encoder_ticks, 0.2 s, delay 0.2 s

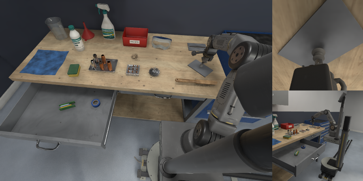R joints 17 34 9 88 -6 58 71, 584 -99 173, 2 0 -100, -98 -21 -2, 0. Torso joints 422. Base. Camera -101 308 810, 56 5 -83, 9 -100 0
2245,2430,2152,3048,1981,2708,2860,0,422,0,0,2048

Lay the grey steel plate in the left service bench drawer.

2242,2456,2147,3044,1977,2698,2861,0,422,0,0,2048
